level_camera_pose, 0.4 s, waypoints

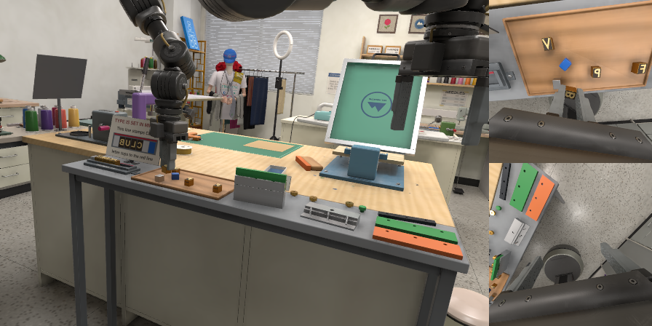R 273 48 485, 0 100 0, 37 0 -93, 110. L -190 237 885, 0 100 0, 73 0 -69, 20. Base. Camera 295, 2 24 97, 100 -8 0
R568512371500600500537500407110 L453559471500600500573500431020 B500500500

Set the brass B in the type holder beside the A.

L428559487500600500507500400000
